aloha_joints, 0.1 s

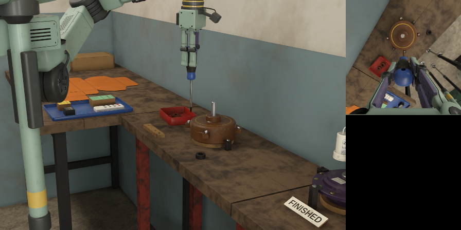R joints -36 117 70 100 59 104 1, 636 -159 1050, 0 2 -100, -96 -30 -1, 31. Torso joints 603. Base. Camera -400 -1068 1282, 69 66 -28, 69 -72 0
[-0.629, 2.050, 1.224, 1.738, 1.034, 1.807, 0.016, 0.26, 0.603, 0.000, 0.000, 0.000]

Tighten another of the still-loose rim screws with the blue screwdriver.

[-0.641, 2.048, 1.216, 1.749, 1.018, 1.813, -0.459, 0.18, 0.604, 0.000, 0.000, 0.000]
